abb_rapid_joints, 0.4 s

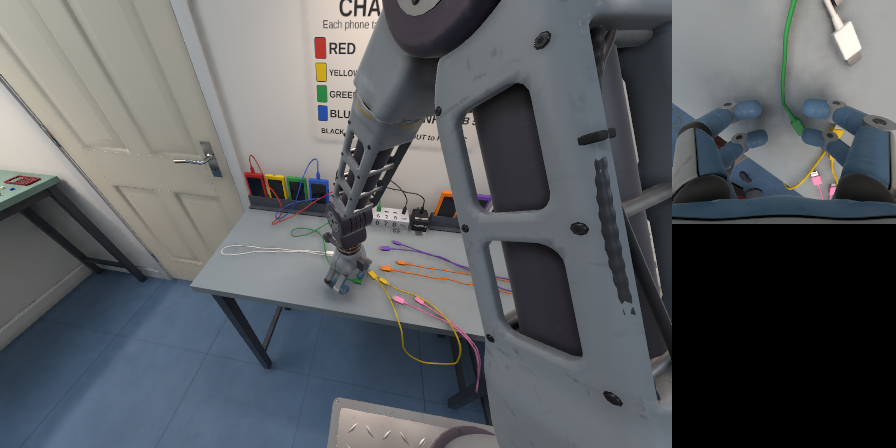R joints -32 33 126 -7 20 75, 649 222 861, 3 -3 -100, 80 -60 4, 40, tips 18 -29 131, 18 26 130, -18 27 130, -18 -27 130. Torso joints 438. Base. Head 9 42. Camera 282 203 1415, 73 11 -67, 15 -99 0
MoveAbsJ [-31.7,33.3,125.8,-7.0,20.4,75.0], vmax, fine, tool0;
g_MoveTo 39.6;
Set_thumb [18.3,-29.4,130.5];
Set_index [18.4,26.2,129.6];
Set_middle [-18.4,27.2,130.3];
Set_ring [-18.4,-26.5,129.7];
Set_torso [437.6];
Set_base [0.0,0.0,0.0];
Set_head [8.7,42.4];

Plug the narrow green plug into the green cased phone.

MoveAbsJ [-30.3,30.5,125.2,0.3,24.3,66.8], vmax, fine, tool0;
g_MoveTo 46.3;
Set_thumb [18.4,-31.4,130.7];
Set_index [18.4,30.5,130.7];
Set_middle [-18.4,31.2,130.3];
Set_ring [-18.4,-30.7,130.8];
Set_head [8.6,42.4];
